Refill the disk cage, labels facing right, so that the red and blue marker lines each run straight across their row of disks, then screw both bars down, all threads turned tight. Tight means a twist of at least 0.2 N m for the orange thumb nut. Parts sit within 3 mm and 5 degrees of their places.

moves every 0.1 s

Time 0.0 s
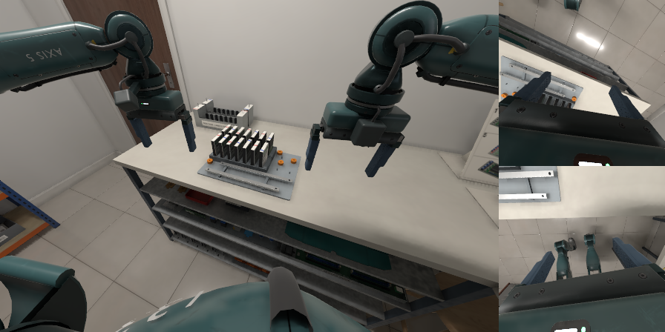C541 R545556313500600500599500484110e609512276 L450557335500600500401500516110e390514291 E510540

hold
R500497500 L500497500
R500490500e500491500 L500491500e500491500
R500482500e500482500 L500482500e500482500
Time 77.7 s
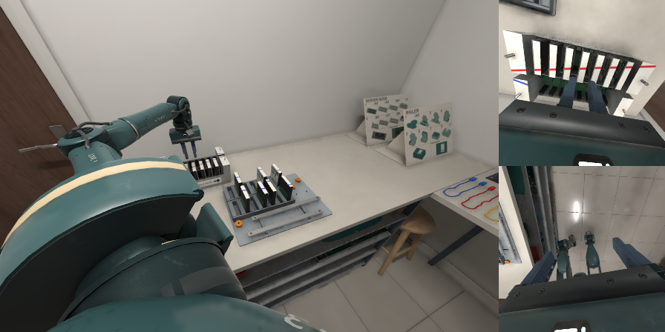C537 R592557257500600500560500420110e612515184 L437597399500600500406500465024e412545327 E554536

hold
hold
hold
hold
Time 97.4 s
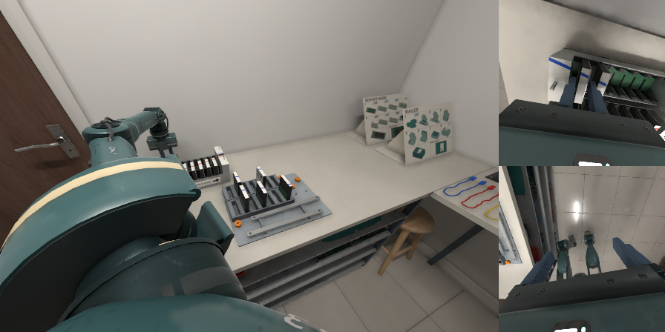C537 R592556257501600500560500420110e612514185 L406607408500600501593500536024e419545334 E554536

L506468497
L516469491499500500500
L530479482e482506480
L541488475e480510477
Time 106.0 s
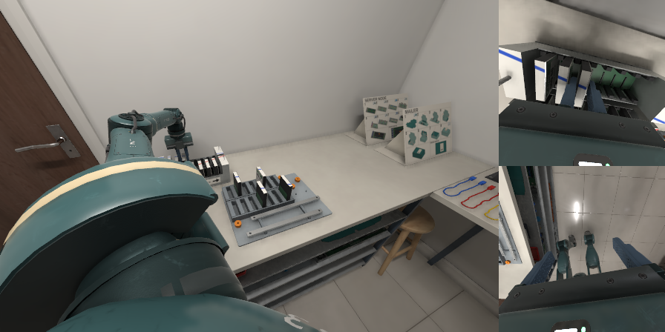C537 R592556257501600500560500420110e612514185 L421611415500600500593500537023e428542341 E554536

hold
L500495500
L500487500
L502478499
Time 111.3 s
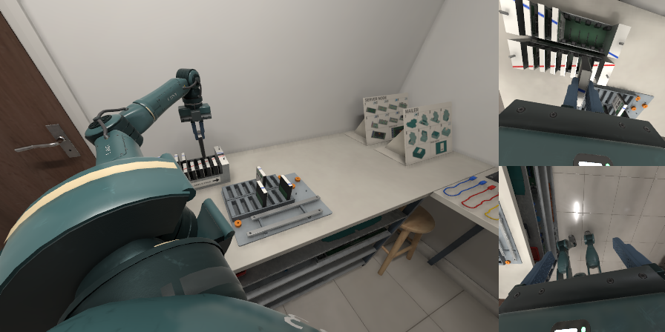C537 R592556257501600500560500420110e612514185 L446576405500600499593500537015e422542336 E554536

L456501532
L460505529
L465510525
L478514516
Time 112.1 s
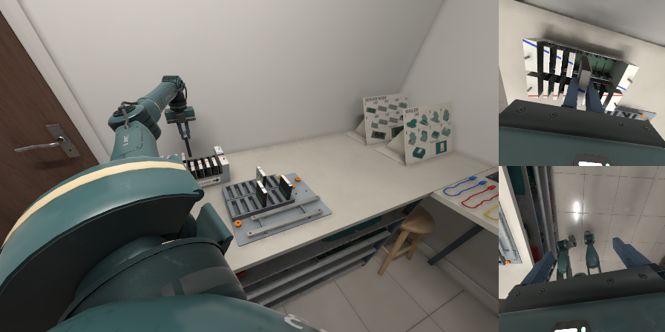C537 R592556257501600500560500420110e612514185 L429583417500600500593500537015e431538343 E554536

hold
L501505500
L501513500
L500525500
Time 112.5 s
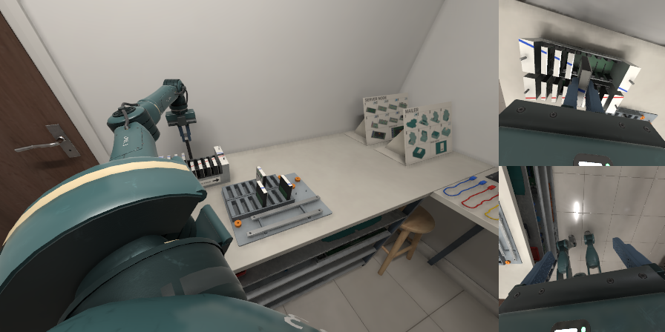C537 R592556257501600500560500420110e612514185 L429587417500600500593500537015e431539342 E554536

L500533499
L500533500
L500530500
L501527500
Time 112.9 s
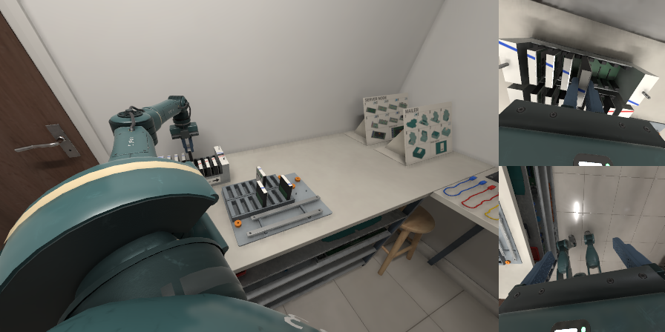C537 R592556257501600500560500420110e612514185 L429602417500600500593500537015e430541342 E554536

L500526500
L500521500
L500515500
L500507500
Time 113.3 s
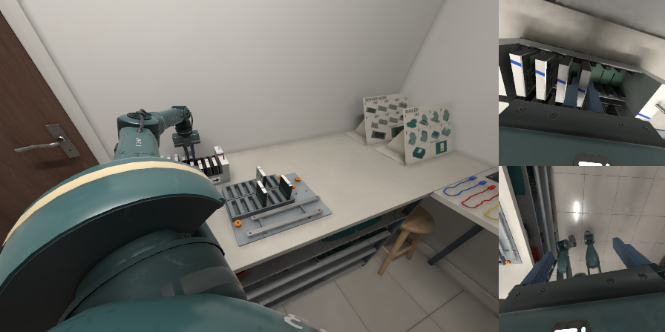C537 R592556257501600500560500420110e612514185 L429610417500600500593500537015e432542343 E554536

hold
hold
L500500500500500501510
L500500500500500501509
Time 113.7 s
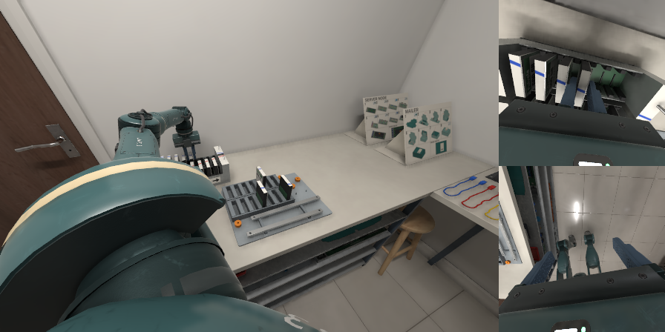C537 R592556257501600500560500420110e612514185 L429611417500600500593500537024e432543343 E554536

hold
hold
L500499500
L500493500
L500485500
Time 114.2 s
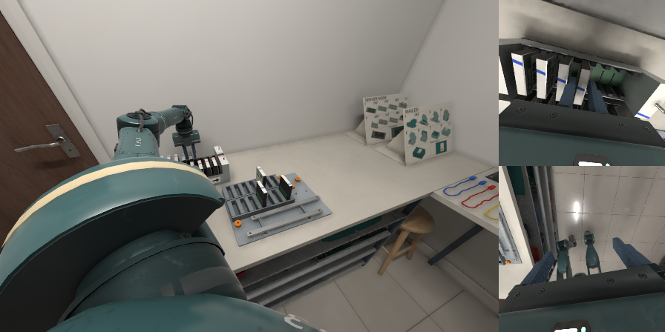C537 R592556257501600500560500420110e612514185 L429609417499600500593501537024e432542343 E554536

L500474500
L500467499
L500471499500500499500
L500481500
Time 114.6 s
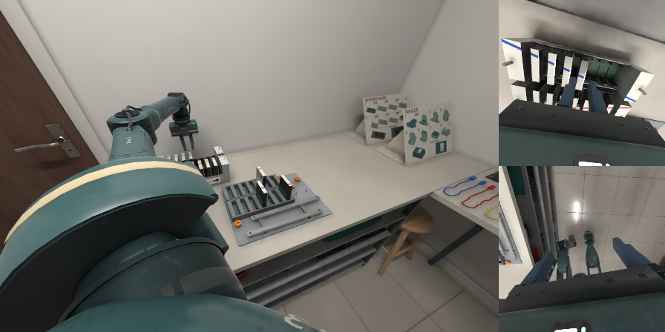C537 R592556257501600500560500420110e612514185 L429596417500600500593500537024e429541342 E554536

L500491500
L500497500
hold
hold
B501500500
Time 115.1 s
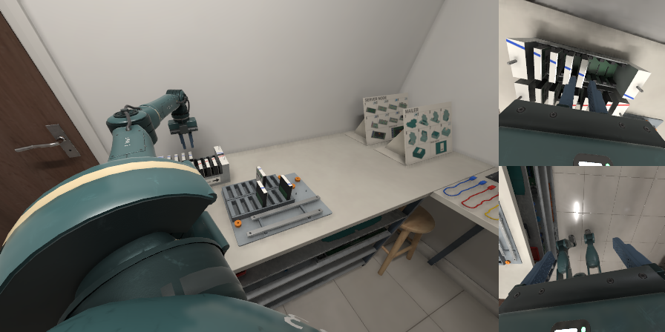C537 R592556257501600500560500420110e612514185 L429595417500600500593500537024e430540342 E554536

B509498500
B522494500
B537490500
B548487500
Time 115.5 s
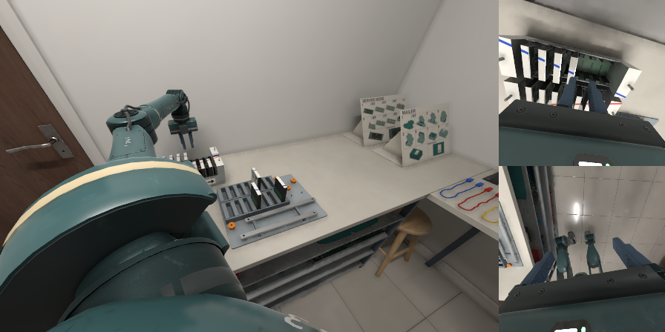C537 R593556257501600500560500420110e612514185 L429595417501600500593499537024e430540342 E554536

B552486501
B549487501
B539490500
B527493500
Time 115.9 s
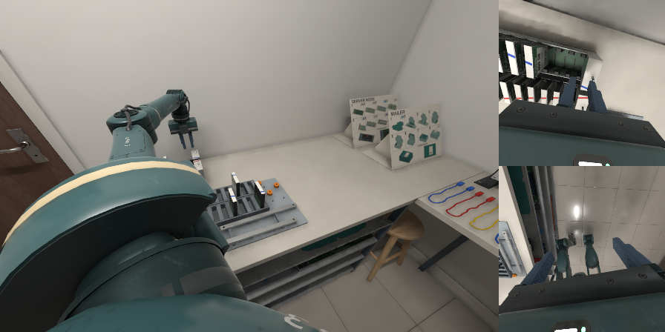C537 R592556257500600500560500420110e613514186 L429595417500600500593500537024e431540342 E554536

hold
hold
hold
hold
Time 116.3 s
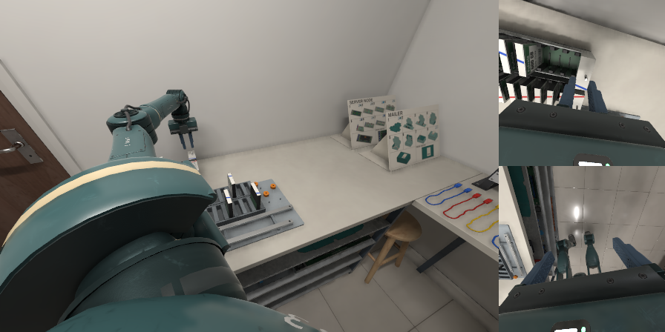C537 R593556257501600500560500420110e612514185 L429595417500600500593500537024e430540342 E554536

hold
hold
hold
L504500494
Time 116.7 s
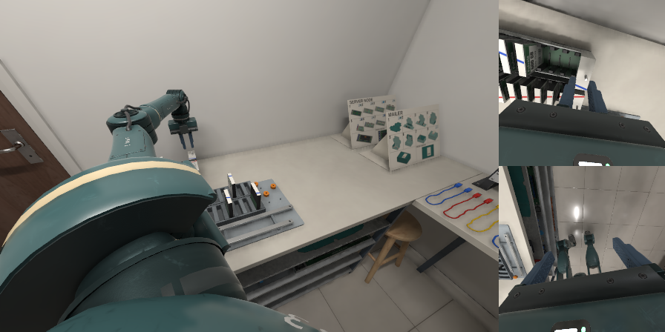C537 R592556257501600500560500420110e612514185 L429595417500600500593500537024e430540342 E554536

L510500487
L518500476
L526500467
L530500461
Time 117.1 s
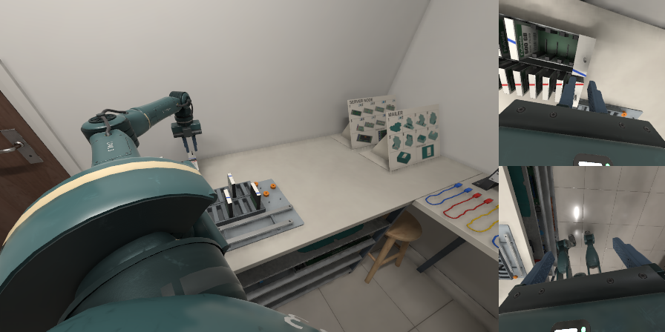C537 R592556257501600500560500420110e612514185 L437595408500600500593500537024e419541334 E554536

L532501458499501500500
L532501458e483504480
L532501459
L532501459
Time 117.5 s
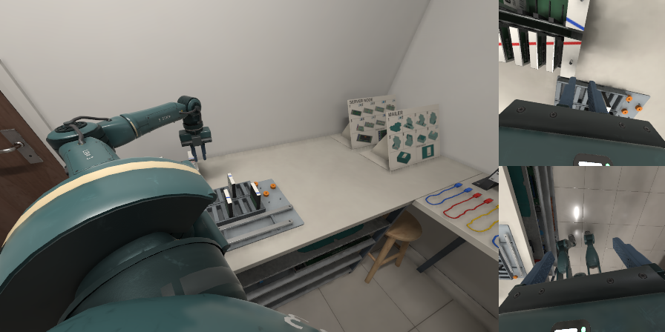C537 R592556257500600500560500420110e612514185 L449595392500600501593500536024e411542325 E554536

L532501458
L532502458e493501491
L532504458499501499500e496503494
L532507459e499503498
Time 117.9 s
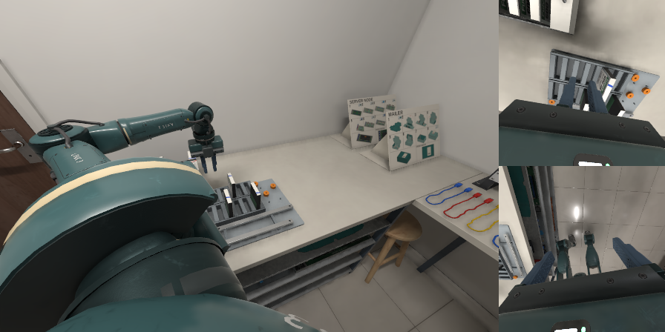C537 R592555257501600500560500420110e612514185 L462595374500600500593500536024e408542321 E554536

L532509460
L531510461
L527510464
L521509473500501500500
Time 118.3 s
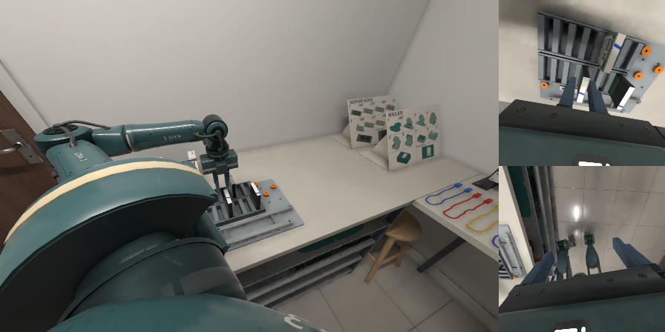C537 R592556257501600500560500420110e612514185 L476600357500600500594500535024e409542323 E554536

L513506483
L506502492
hold
hold
hold
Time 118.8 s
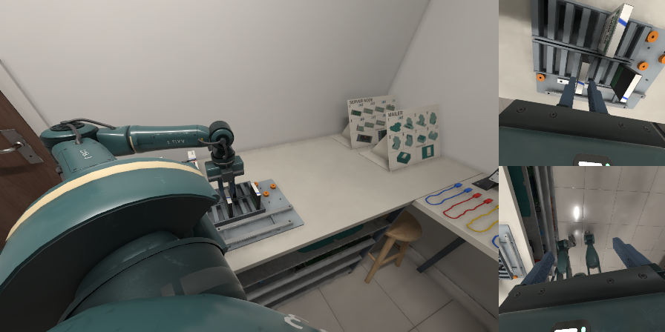C537 R592556257501600500560500420110e612514185 L481602350500600500594500535024e410541324 E554536

L500505501
L500510501
L501515500
L500518500
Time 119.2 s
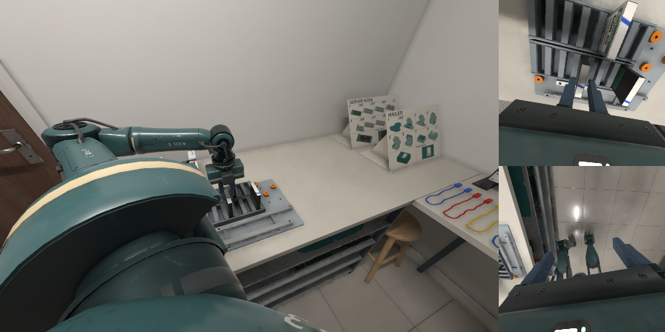C537 R592556257501600500560500420110e612514185 L481605351500600500594500535024e410541325 E554536

L500516500e502502501
L500511501e502503500
L500505501
hold
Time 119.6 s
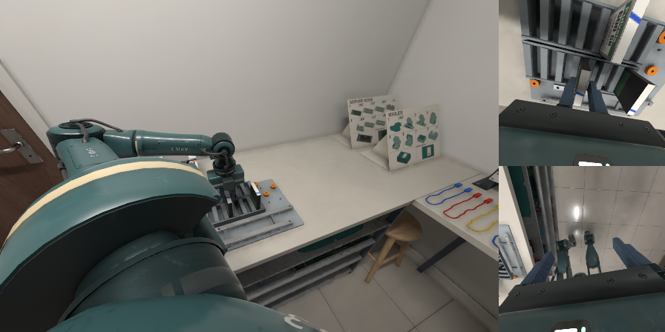C537 R592556257501600500560500420110e612514185 L481611351500600500594500534024e411541326 E554536

hold
L500500500500500500477
hold
hold
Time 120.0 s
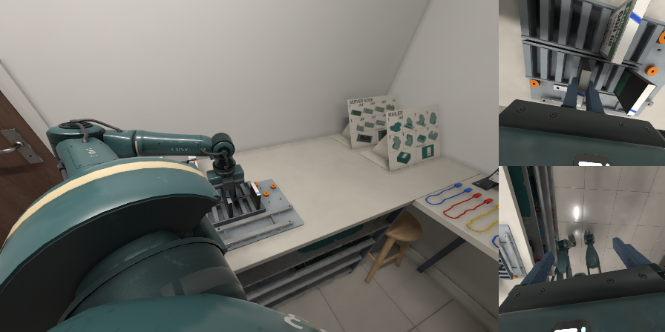C537 R592556257501600500560500420110e612514185 L481611351500600500594500535015e411541326 E554536

hold
L500499500
L500493500
L500483500
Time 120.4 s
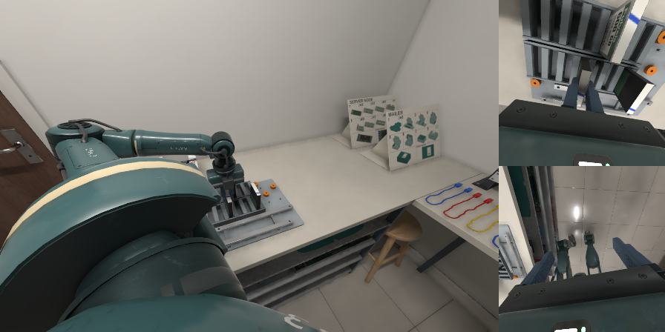C537 R592556257501600500560500420110e612514185 L481609351500600500594500534015e411541325 E554536

L500468500
L498456502
L491452507e496503495
L483454513e496506494
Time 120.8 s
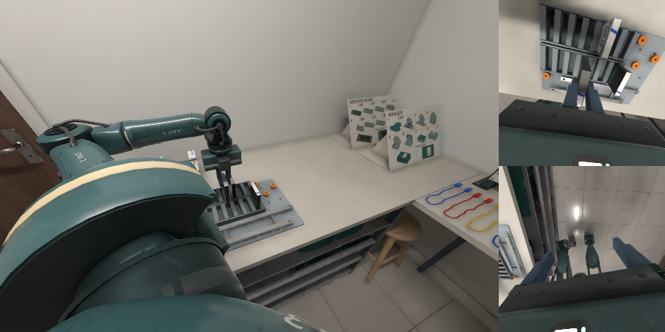C537 R592556257501600500560500420110e612514185 L479593352500600500594500534015e409542323 E554536

L474462520499499500500
L467470526
L462479529e492493490
Re500500500 L460485531e492486488
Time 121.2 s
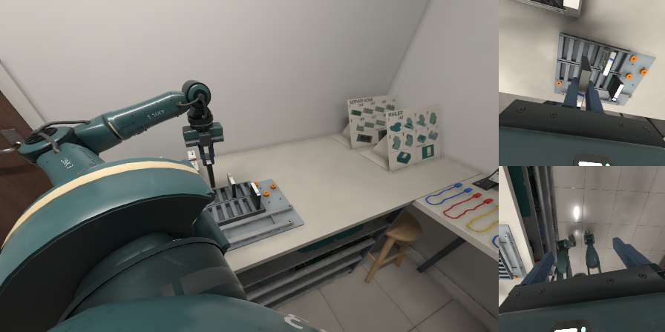C537 R592556257501600500560500420110e612514185 L466579362500600499594500535015e406542319 E554536

L459491532e494484490
L459495532e496487493
L458497533501499501500
L458499533
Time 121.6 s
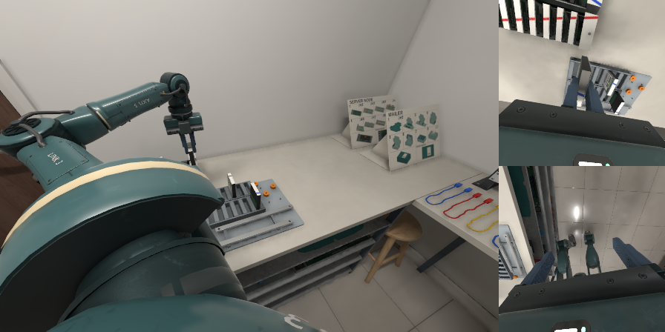C537 R592556257501600500560500420110e612514185 L445576378500600499593500536015e404537316 E554536

L458500533
L458500533
L458500533
L458500534e512502516
